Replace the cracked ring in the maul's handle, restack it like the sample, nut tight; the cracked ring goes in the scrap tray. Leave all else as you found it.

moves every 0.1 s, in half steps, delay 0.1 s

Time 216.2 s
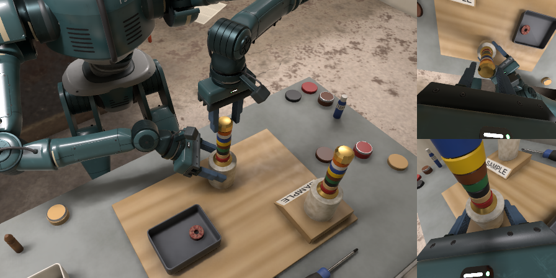C549 R514683387585553501501500400072e394653371 L512645387500600500420500440045e552594450

L500500500500392500500
L500500500500394500500
L500500500498396500460
L500500500500416500460e496486501
L500500500500440500460
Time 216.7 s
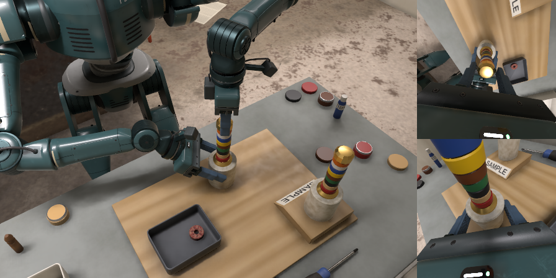C549 R514683387585553501501500400072e394653371 L512645387500600500507500400042e551591451

L500498500500466500490
L500498500500488500490
L500498500500498500490
hold
hold
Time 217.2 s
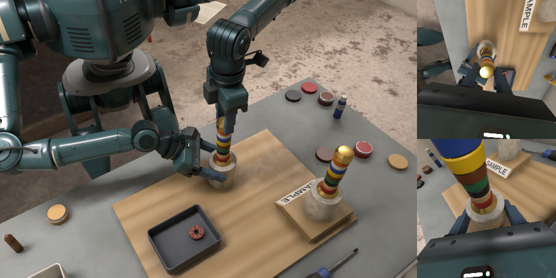C549 R514683387585553501501500400072e394653371 L512645387500600500535500406036e551589451

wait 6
L500498500500524500500
L500498500500550500500
L500498500500578500500
L500498500500600500500
L500498500500610500500
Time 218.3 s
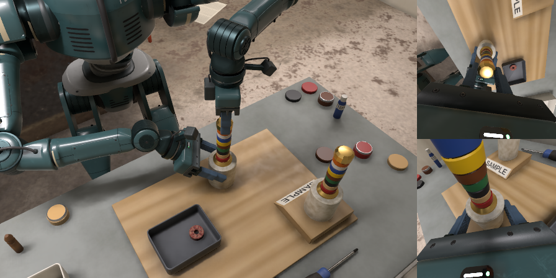C549 R514683387585553501501500400072e394653371 L512645387500600500502500400036e552591451

L500498500500612498500e501508496
L500498500502612498500
L500498500502612498500
L500498500502612498500
L500498500500612498500e500506498
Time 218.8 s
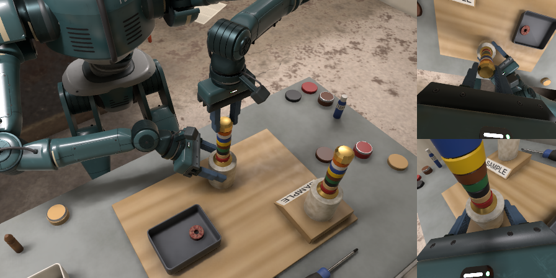C549 R514683386585553500501500400072e394653371 L512645387499600500409499458036e552594450

L502498500500612498500
L502498500500612498500
L502498500500612498500
L500498500500612498500
L500498500500612498500e500504498
